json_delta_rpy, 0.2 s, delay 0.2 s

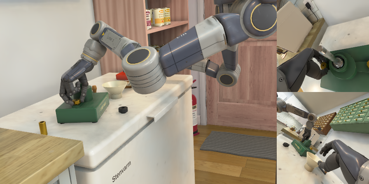R 501 -225 941, 54 62 -57, 37 43 82, 23, tips 15 28 124, 24 66 125, 7 66 125, -10 40 64, -21 39 59. L 622 95 927, 0 0 -100, -86 -50 0, 18, tips 16 -30 124, 24 -63 125, 6 -65 126, -10 -40 62, -21 -39 56. Base. Camera 240 1001 1208, 18 -95 -27, -98 -16 -8

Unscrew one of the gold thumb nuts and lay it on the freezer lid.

{"right": {"position": {"x": -0.2, "y": 0.4, "z": 0.2}}, "left": {"position": {"x": 0.1, "y": 0.4, "z": 0.0}, "grip": 0.04, "thumb": {"thumb_x": 0.4, "thumb_y": -3.7, "thumb_z": -1.9}, "middle": {"middle_x": -0.1, "middle_y": 1.2, "middle_z": -1.1}, "ring": {"ring_x": 0.1, "ring_y": -0.4, "ring_z": -1.6}, "little": {"little_x": -0.3, "little_y": -0.5, "little_z": -1.5}}}
